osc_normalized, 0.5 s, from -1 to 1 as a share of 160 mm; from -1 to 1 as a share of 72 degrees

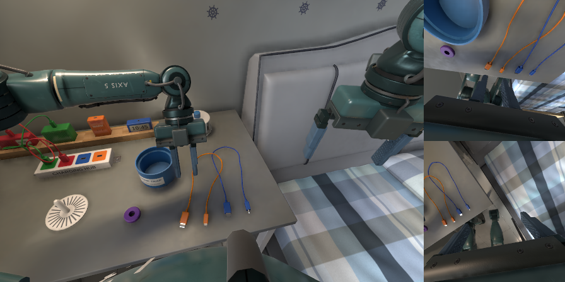R 369 -193 996, 0 0 -100, 0 -100 0, 110. L 381 111 877, -44 -15 -88, 27 -96 3, 30. Base. Camera 111 11 1249, 71 10 -69, 14 -99 0

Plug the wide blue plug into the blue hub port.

[0.000, 0.000, 0.000, 0.000, 0.000, 0.000, -1.00, 0.037, -0.589, -0.249, -0.052, 0.274, -0.038, 0.46, 0.000, 0.000, 0.000]
